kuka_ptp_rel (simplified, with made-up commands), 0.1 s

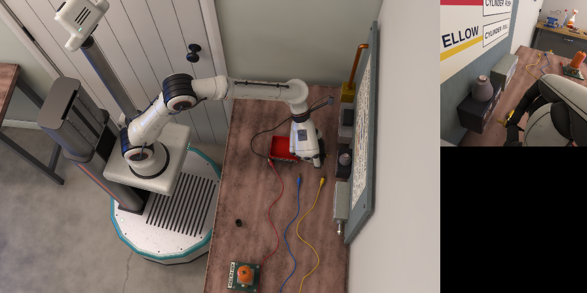R joints -27 32 88 -70 75 121, 728 157 78, 39 5 -92, 13 -99 0, 0, tips 25 51 154, 26 78 157, 9 64 89, -15 62 79, -31 59 72. Torso joints 458. Base. Camera 727 -517 1739, -21 34 -92, 95 29 -11

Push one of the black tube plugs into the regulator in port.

PTP_REL {A1 0.16, A2 0.80, A3 -1.29, A4 0.27, A5 0.71, A6 -0.69}
SET_thumb({thumb_x 0.9, thumb_y 2.9, thumb_z -2.0})
SET_index({index_x 0.0, index_y -2.0, index_z -2.0})
